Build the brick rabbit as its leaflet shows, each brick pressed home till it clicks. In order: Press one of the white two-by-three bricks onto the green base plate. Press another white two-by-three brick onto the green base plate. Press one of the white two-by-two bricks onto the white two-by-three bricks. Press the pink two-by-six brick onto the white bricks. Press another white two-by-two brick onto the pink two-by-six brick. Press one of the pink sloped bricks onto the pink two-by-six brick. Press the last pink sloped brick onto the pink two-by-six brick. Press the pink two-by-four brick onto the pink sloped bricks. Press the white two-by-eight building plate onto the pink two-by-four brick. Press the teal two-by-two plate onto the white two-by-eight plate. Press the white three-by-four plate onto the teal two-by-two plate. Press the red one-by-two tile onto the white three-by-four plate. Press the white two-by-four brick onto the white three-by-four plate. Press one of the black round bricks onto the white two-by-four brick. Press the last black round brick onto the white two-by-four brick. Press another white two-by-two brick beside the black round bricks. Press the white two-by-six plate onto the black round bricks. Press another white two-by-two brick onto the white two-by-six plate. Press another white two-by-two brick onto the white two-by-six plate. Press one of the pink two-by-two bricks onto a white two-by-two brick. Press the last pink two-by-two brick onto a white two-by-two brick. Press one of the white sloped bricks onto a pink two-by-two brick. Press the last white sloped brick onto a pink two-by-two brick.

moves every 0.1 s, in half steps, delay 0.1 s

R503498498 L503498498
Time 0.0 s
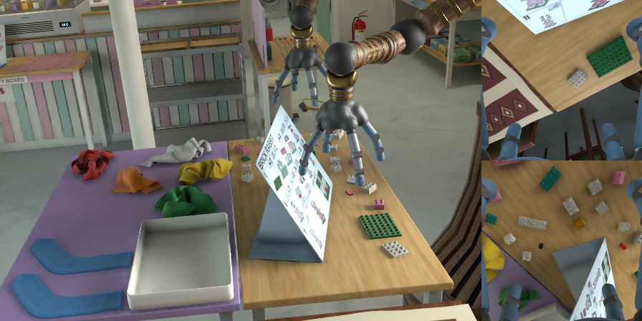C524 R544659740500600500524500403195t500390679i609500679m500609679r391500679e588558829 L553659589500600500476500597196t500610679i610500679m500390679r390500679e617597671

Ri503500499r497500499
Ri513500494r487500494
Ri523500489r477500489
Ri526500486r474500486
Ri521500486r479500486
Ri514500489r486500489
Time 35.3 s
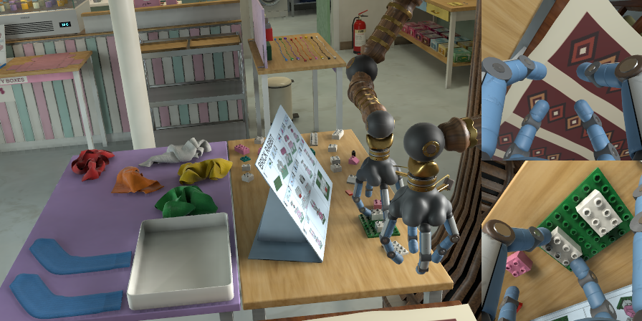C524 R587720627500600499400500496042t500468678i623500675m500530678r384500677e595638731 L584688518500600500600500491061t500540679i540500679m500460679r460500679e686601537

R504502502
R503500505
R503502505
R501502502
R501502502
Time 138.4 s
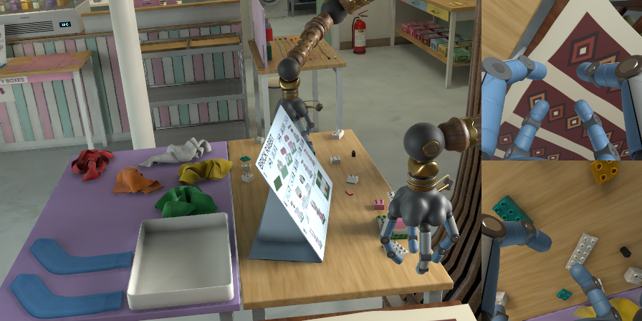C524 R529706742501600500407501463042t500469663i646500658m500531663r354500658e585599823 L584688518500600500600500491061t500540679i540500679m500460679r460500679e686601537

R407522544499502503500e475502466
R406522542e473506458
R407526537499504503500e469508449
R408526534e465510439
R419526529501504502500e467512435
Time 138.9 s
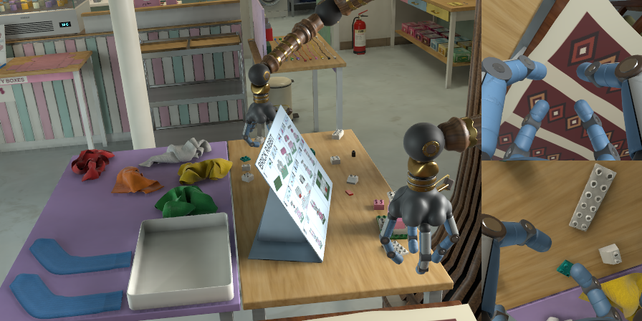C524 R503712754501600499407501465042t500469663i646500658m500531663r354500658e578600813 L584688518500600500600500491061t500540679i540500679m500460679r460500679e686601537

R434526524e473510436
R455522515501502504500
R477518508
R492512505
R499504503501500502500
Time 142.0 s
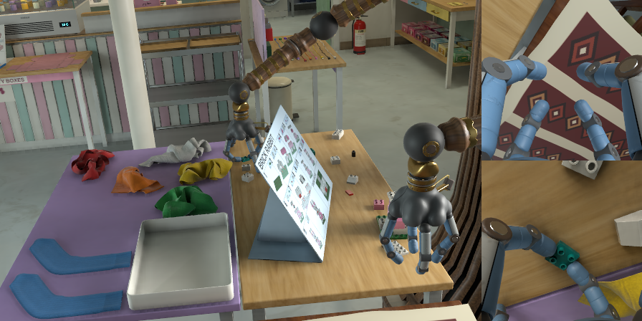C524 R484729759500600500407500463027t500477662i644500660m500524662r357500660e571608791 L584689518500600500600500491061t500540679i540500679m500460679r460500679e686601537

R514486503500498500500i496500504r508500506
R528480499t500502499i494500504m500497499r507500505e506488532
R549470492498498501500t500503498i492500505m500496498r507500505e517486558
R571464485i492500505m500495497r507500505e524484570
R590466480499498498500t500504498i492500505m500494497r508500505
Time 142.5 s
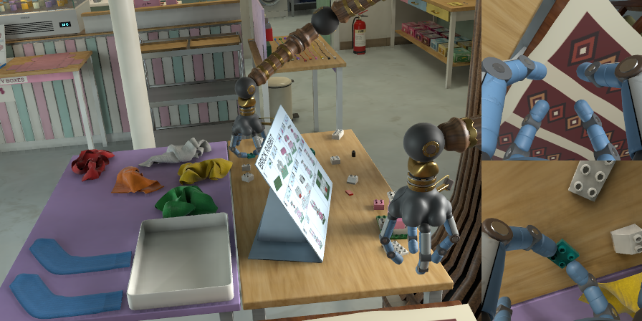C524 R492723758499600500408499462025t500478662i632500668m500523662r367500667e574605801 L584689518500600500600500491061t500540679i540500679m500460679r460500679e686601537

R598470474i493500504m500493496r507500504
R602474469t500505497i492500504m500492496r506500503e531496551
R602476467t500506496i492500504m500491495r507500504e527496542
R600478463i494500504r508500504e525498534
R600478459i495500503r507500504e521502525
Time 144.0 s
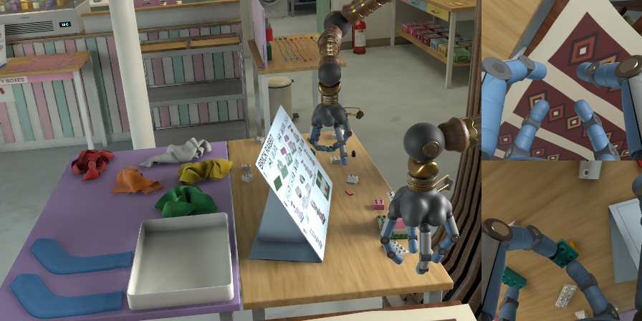C524 R565704712499600500404499471025t500478662i616500677m500523662r384500677e587612814 L584689518500600500600500491061t500540679i540500679m500460679r460500679e686601537

R552486408499510498500e479534420
R549490406500510500500e482536414
R544490402500510500500e486536409
R543490401498512501500e490534404
R538492401498512501500e493530402
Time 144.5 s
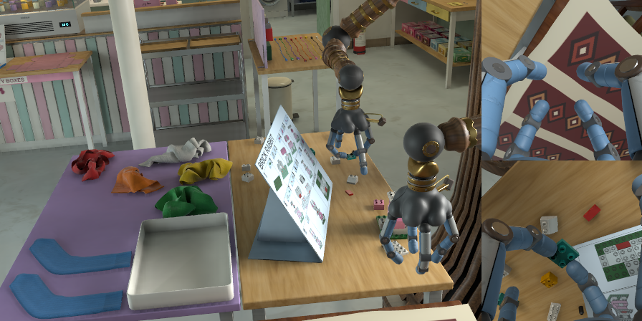C524 R578701685500600501402500480025t500478662i616500677m500523662r384500677e582622792 L584688518500600500600500491061t500540679i540500679m500460679r460500679e686601537

R537494399498510501500e494526399
R534494399498510501500e497520397
R533494400498510501500e500514397
R531494398497510499500e502508396
R531494398498510501500e503504395
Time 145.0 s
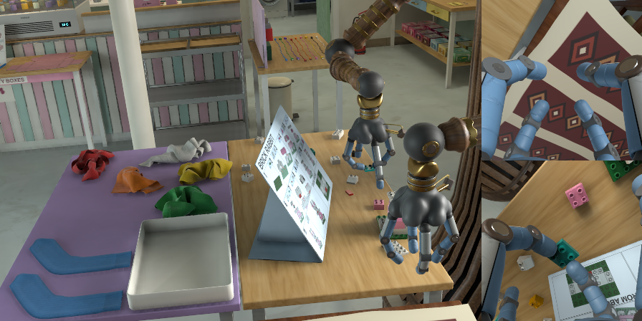C524 R587699657500600501400500491025t500478662i616500677m500523662r384500677e581629763 L584689518500600500600500491061t500540679i540500679m500460679r460500679e686601537

R531494398497510502500e506498396
R529496398497510502500e509492396
R527498399496510501500e513488399
R528500403496510501500e515486402
R522506416497508502500e516486415
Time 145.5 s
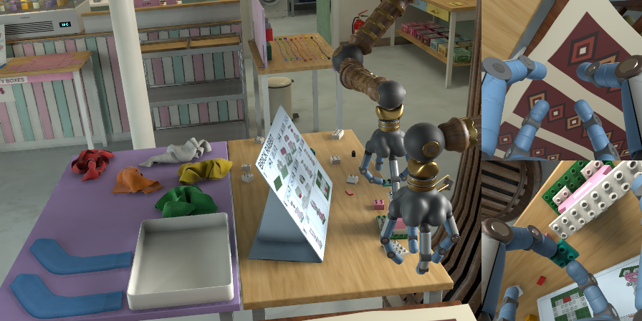C524 R595699628500600501400500502025t500478662i616500677m500523662r384500677e583628734 L584689518500600500600500491061t500540679i540500679m500460679r460500679e686601537

R518512433497506502500e517488431
R510514457
R503512479
R499508496
hold
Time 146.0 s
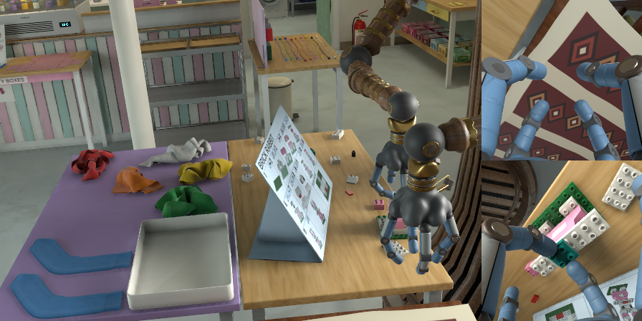C524 R599702614500600501400500505025t500478662i616500677m500523662r384500677e587625718 L584689518500600500600500491061t500540679i540500679m500460679r460500679e686601537

hold
hold
R497498499
R496498498
R496498498
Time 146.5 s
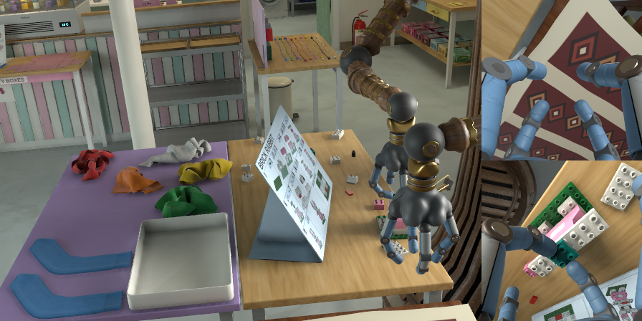C524 R598703614499600500400499505025t500478662i616500677m500523662r384500677e587626718 L584689518500600500600500491061t500540679i540500679m500460679r460500679e686601537

R497502499499500503500
R498504501
R501506502
R503504501
R506502501
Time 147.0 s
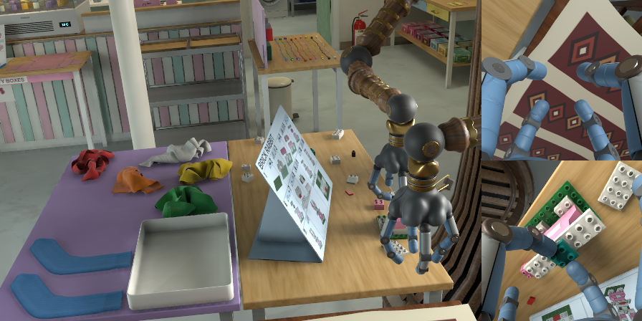C524 R597704613498600500400498505025t500478662i616500677m500523662r384500677e587626717 L584688518500600500600500491061t500540679i540500679m500460679r460500679e686601537

R505500504
R502500506
R501500504
R501502502
R501504502
R501508502
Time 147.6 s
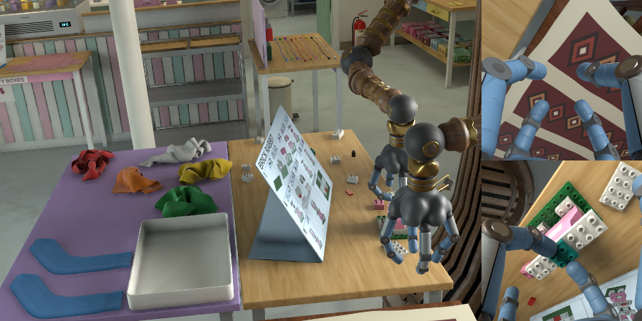C524 R597704614498600500400498505025t500478662i616500677m500523662r384500677e588626717 L584688518500600500600500491061t500540679i540500679m500460679r460500679e686601537

R501512502
R501514502
R501514502
R501512502
R501512502
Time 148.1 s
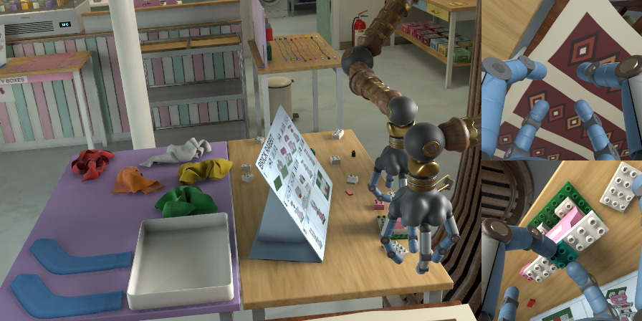C524 R597706613498600500400498505025t500478661i616500677m499523661r384500677e588626717 L584688518500600500600500491061t500540679i540500679m500460679r460500679e686601537

hold
R501504502
R501498502
R501496502
hold
R502498503
hold
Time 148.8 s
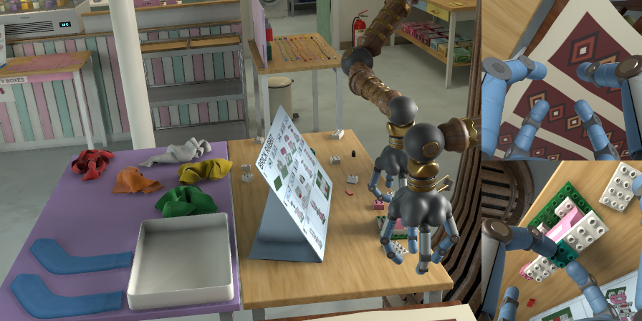C524 R597705613498600500400498505025t500478662i616500677m499523662r384500677e588626717 L584689518500600500600500491061t500540679i540500679m500460679r460500679e686601537

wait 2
Lt500503501i505500502m500497501r495500502
Lt500520506i532500506m500480505r468500506
Lt500541506i568500500m500455505r432500500
Rt500506497m501490494r501500500 Lt500558500i590500481m500442500r410500481
Lt500546495i574500472m500450494r426500472
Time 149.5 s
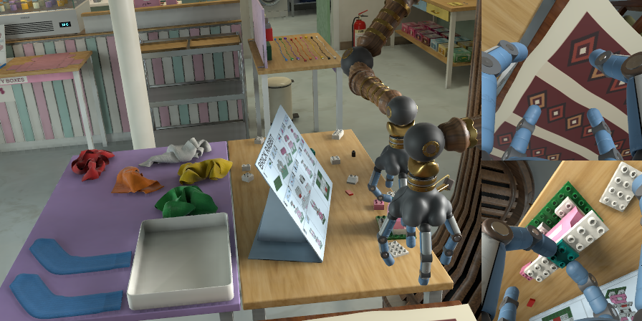C524 R597705613498600500400498505025t500478662i616500677m500523662r384500677e588626717 L584688518500600500600500491121t500571685i587500685m500430685r413500685e686601537

Lt500528494m500471494
Lt500513496i517500487r483500487
Lm500496499
hold
Lt500499500
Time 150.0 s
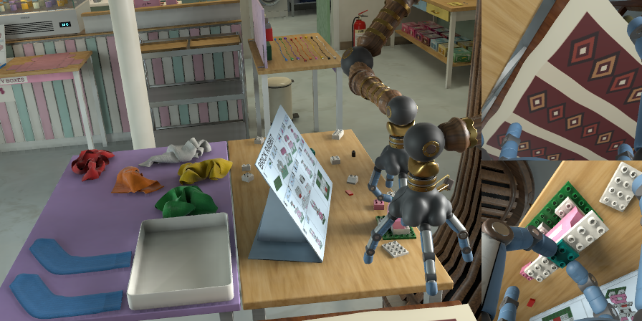C524 R597705613499600500400499505025t500478662i616500677m500523663r385500677e588626717 L584688518500600500600500491196t500611679i645500658m500391679r355500658e686601537

Rt500503499m500495497 L502498503t500487501m500505500
R501498502t500500499m500499500 Lt500486501m500511500
Rt500499500m500501500 L503498505t500489500m500511500
Rt500498500m500502500 L502498506t500494499m500510499
R501498502t500497500m500503500 Lt500495499m500510499
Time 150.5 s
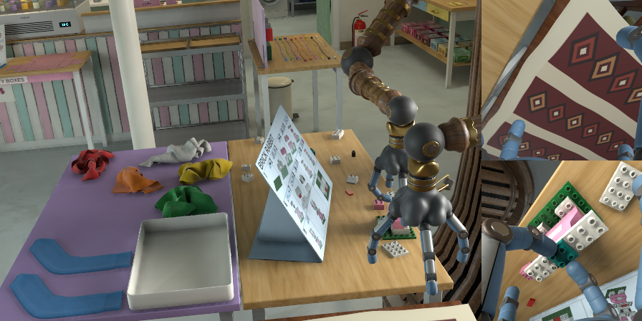C524 R597705613498600500400498505026t500478662i616500677m500523663r385500677e588626717 L585689519500600500600500491175t500597679i646500657m500402679r354500657e686601537

Rt500495500i507500497m500505500r493500497 L503500505t500495500m500511500
R501490504t500495500i517500491m500505500r481500490 L503500505t500494500m500512500
R501476509i517500490r480500489e489490502 Lt500493500m500512500
R496468527i516500489r481500488e483492521 L502500513500498500500t500492500m500512500
R490472554500496500500i514500489r486500490e480502546 L504508528500496500500t500492500m500512500
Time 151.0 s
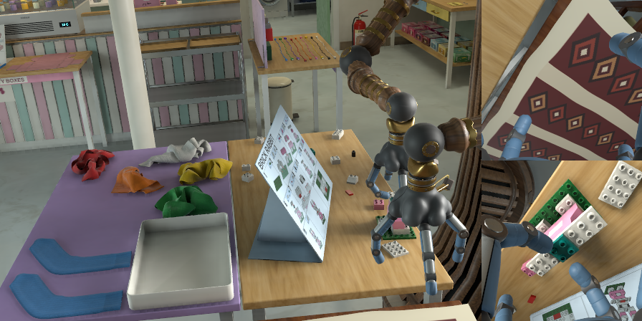C524 R597702615498600500400498505038t500471662i631500669m500529663r367500668e587626718 L585689520500600500600500492148t500587679i646500657m500420679r354500657e686602538

R486480578500494500500i512500491r491500492e481512570 L505518552500492500500t500492500m500512500
R481490596500494500500i508500494r495500496e485516586 L508528574500486500500t500492500m500512500
R477494604502492499500i504500497r496500496e489514593 L507536591500484500500t500492500m500512500
R477494604503492498500e489510593 L508540597500482500500t500492500m500512500
R477492604503492498500e491504592 L508542600500482500500t500491500m500512500e501530521
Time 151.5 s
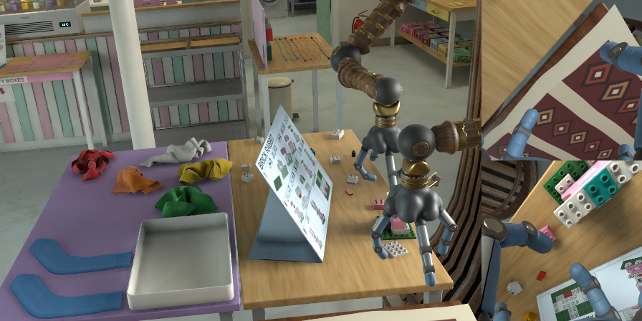C524 R592698638498600498400498499038t500471662i646500658m500529663r357500661e582629740 L586697538500600500600500503117t500574679i646500657m500438679r354500657e689609542

R474488603502492499500r495500496e492498594 L508542600500482500500t500488500m500512500e490494495
R474486603502492499500r497500497e492492594 L508540600500482500500t500488500m500512499e477470476
R474488603503492498500r497500497e495488591 L510540599500482500500t500488500m500512494e465466472
R474486603503492498500r499500499e498484592 L510538599503484501500t500488500m500512490e462480482
R474486603502492499500e501480593 L510534599503484501500t500488500m500508491e459492489
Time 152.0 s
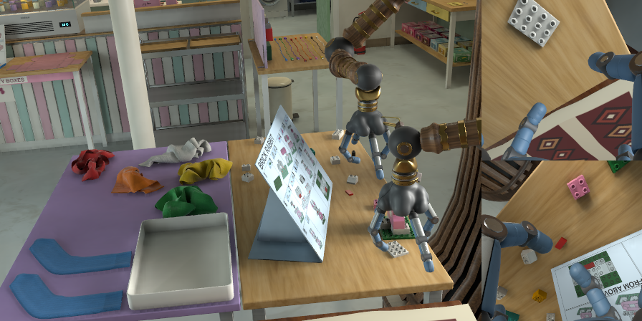C524 R584695666499600498400499491038t500471662i646500658m500529663r354500658e581629769 L588709565500600499598500521080t500556679i646500657m500457675r354500657e685608541

R475486605503492501500e504476593 L509530587500484500500t500488495m500505493e468512502
R475486605503492498500e507472591 L508530571500488500500t500488490m500504494e479530516
R474486603503494498500e509468590 L506528549503492501500t500490488
R475488600502494499500e514466587 L504522524t500495494
R479490588502492499500e514466577 L504514509500498500500t500496495
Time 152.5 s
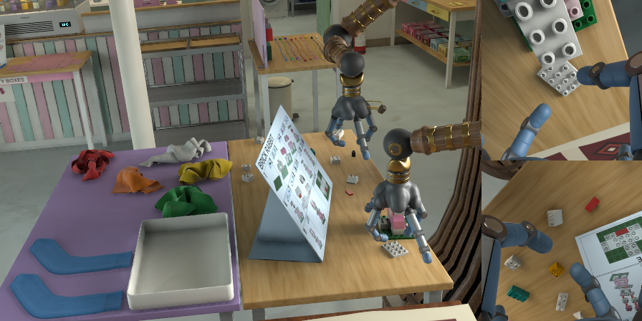C524 R577691694499600499401499484038t500471662i646500658m500529663r354500657e584622796 L589718584500600500595500532052t500537668i646500657m500466664r354500657e679612543

R483490573502494499500e513470561
R487492554502496499500 Lt500497501i498500502m500506497r502500502
R494496535 Lt500502503i500500501m500500499r499500500
R496498519 Lt500499498m500499500
R498498508 Lt500500497
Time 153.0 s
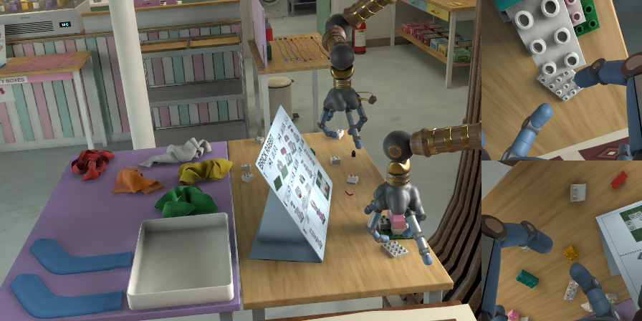C524 R573689709500600499402500480038t500471662i646500658m500529663r354500657e588615813 L590719585500600500594500533048t500535667i646500657m500468662r354500657e679614543

Lt500499497
Li502500498
hold
L501504502
L504518502i503500497
L504528502
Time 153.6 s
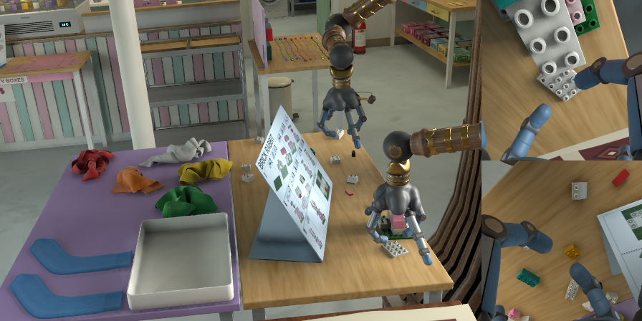C524 R573689710500600499402500480038t500471662i646500658m500529663r354500657e588615813 L589720584500600500594500533049t500534664i644500660m500466663r353500657e679614544

L503532501500500500500
L503528501
L503520501
L502510503
hold
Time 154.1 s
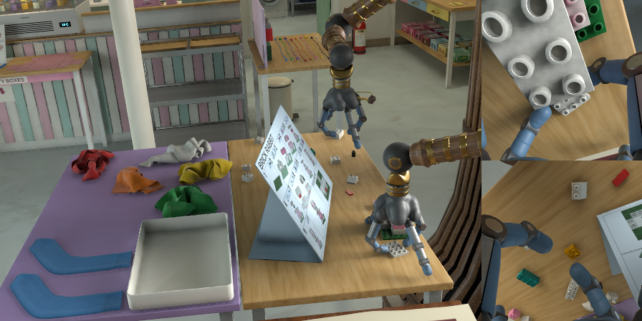C524 R573689709500600499402500480038t500471662i646500658m500529663r354500657e588615813 L590727584500600500594500533049t500534664i644500660m500466663r353500657e678617546

hold
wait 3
L500498500
hold
hold
hold
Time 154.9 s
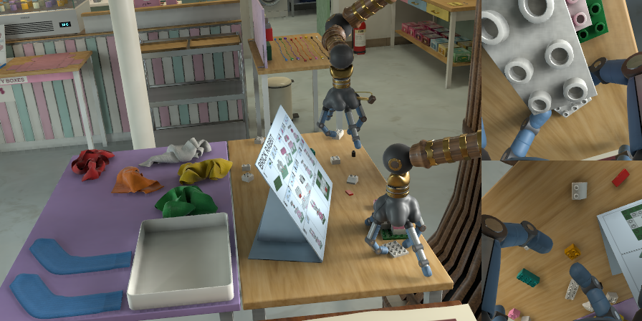C524 R573689710500600499402500480038t500471662i646500658m500529663r354500657e588615813 L590728584500600500594500533049t500534664i644500660m500466663r353500657e678617546

L501500502t500495499i502500498m500505500
hold
L501500502
Lt500502500m500502498r501500501
Lt500500499i501500499m500505497r504500503
Li499500501r506500505
Lt500498498i498500502r507500506
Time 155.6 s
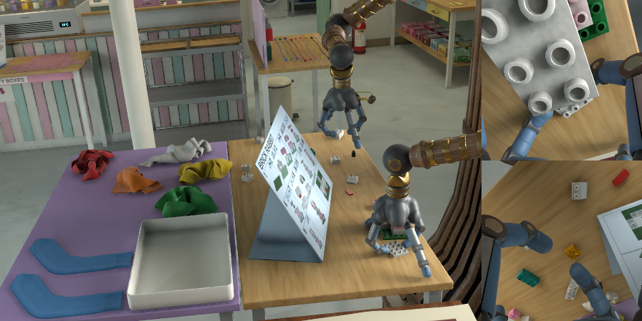C524 R573689710500600499402500480038t500471662i646500658m500529663r354500657e588615813 L590728584500600500594500533043t500532663i642500661m500470662r355500658e678617546

Li498500502r508500506
L504492502r507500505
L503486501t500498499i498500501r505500504
L498480501t500498499i499500501r504500503
L494474502t500497499m500504499r505500503
